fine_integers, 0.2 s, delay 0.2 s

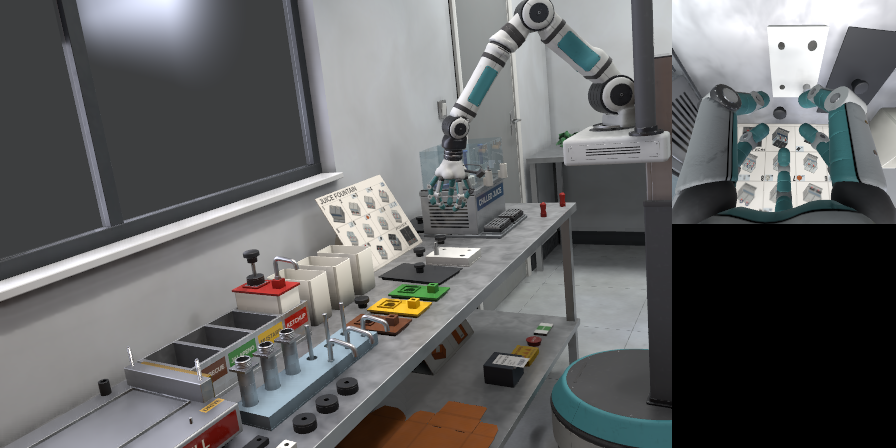R 518 286 189, 19 0 -98, 79 59 15, 66, tips 0 -41 147, 39 -12 147, 17 23 147, -31 43 147, -27 -9 147. Base. Camera -358 2139 616, 57 -79 -21, -82 -56 -14
51773,28583,18942,13389,26432,1252,6566,0,-4090,14676,3854,-1227,14675,1679,2299,14678,-3110,4306,14663,-2653,-867,14666,0,0,0

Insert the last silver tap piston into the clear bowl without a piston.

54444,33663,12601,13378,26420,1392,6608,0,-4081,14674,3865,-1223,14669,1685,2307,14674,-3087,4327,14665,-2713,-861,14705,0,9,-1
